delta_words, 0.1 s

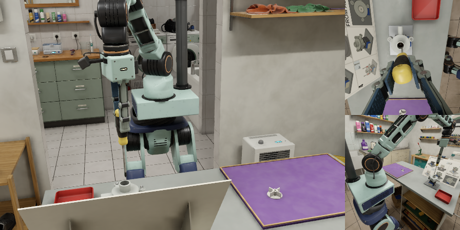R -143 324 860, 0 100 0, -45 0 89, 30. Base. Camera 636, -1 34 94, 100 2 0

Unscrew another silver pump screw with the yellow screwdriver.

R left 6 up 1 cw 24 close 30 B500500500
